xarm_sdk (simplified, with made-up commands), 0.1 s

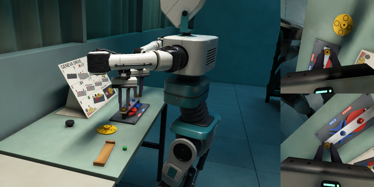R 363 -24 74, 0 0 -100, 53 84 0, 25. L 306 212 74, 0 0 -100, 76 65 0, 25. Base. Camera -357 1173 541, 48 -82 -31, -86 -51 3
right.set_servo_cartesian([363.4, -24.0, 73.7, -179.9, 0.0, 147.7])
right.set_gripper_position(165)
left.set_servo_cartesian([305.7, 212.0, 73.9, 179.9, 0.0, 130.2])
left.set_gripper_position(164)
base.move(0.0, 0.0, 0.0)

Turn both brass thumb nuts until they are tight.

right.set_servo_cartesian([363.4, -24.1, 73.8, -179.9, 0.0, 148.2])
right.set_gripper_position(0)
left.set_servo_cartesian([304.7, 212.0, 73.9, 179.9, 0.0, 116.2])
left.set_gripper_position(0)
